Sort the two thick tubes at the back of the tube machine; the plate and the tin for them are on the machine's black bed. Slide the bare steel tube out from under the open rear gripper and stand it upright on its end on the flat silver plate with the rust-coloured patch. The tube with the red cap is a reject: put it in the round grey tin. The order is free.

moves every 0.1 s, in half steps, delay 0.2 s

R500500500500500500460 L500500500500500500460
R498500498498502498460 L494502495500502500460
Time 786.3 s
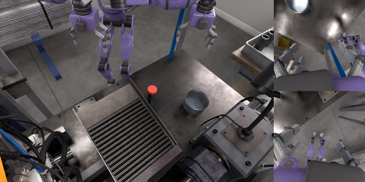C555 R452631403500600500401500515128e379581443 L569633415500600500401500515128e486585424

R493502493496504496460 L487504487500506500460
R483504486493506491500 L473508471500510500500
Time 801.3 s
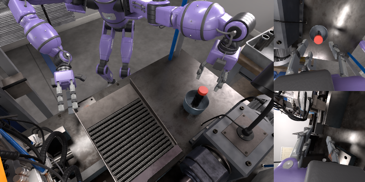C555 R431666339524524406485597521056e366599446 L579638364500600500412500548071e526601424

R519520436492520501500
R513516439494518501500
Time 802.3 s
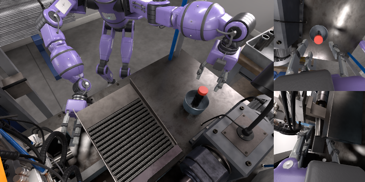C555 R437674308496515401490598515056e400621430 L579638364500600500412500548071e526602424

R499500492
hold
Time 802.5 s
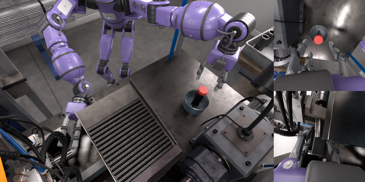C555 R437674305495514401490598514056e402624430 L579638364500600500412500548071e526602424

hold
hold
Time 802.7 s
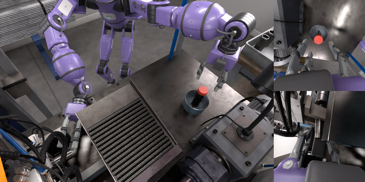C555 R437674305495514401490599514056e403625429 L579638364500600500412500548071e526602424

R500500496
R501502490
R500504484500502502500
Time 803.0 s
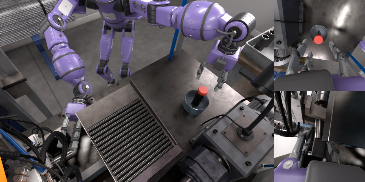C555 R437674304495513401490599514056e403625429 L579638364500600500412500548071e526602424

R501504476500504502500
R501504472500504500500
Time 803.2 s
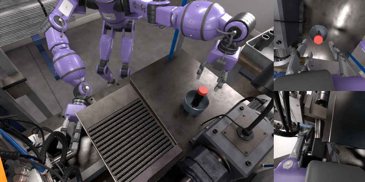C555 R437675303495513401490599514056e404626429 L579638364500600500412500548071e526602424

R501504474500504500500
R500502482
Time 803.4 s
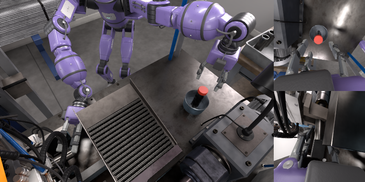C555 R437675300493513401490598514056e407629429 L579638364500600500412500548071e526602424

R501502490500502500500
hold
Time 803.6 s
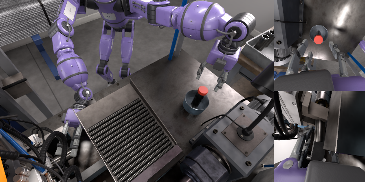C555 R437675298492513401490598514056e410633429 L579638364500600500412500548071e526602424

hold
hold
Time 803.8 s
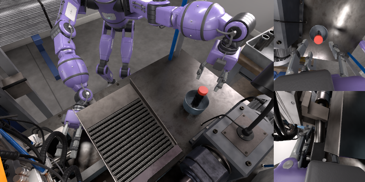C555 R437675296491513401490598514056e412635429 L579638364500600500412500548071e526602424

R500500500498500500460
R500500500500500500460
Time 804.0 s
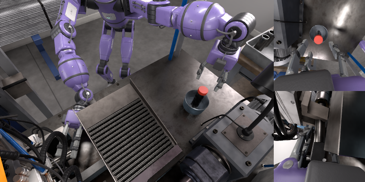C555 R437675296491513401490598514056e412635429 L579638364500600500412500548071e526602424

R500502500500500500460
R500500498500500500460
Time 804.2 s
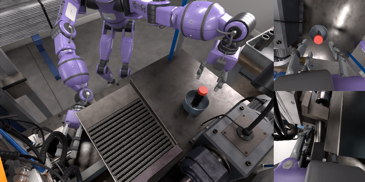C555 R437675296491513401490599514056e412635429 L579638364500600500412500548071e526602424

R500502500500500500460
R502508500502500498490
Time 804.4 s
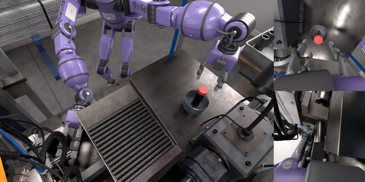C555 R437675296491513401490599514041e412635429 L579638364500600500412500548071e526602424

R502514500504500498490
R502514500504500496490
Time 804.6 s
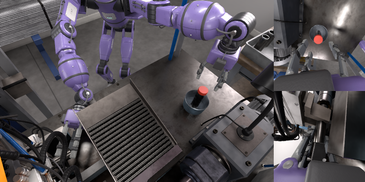C555 R437674296490511401488599512038e413635429 L579638364500600500412500548071e526602424

R502512502505500494490
hold
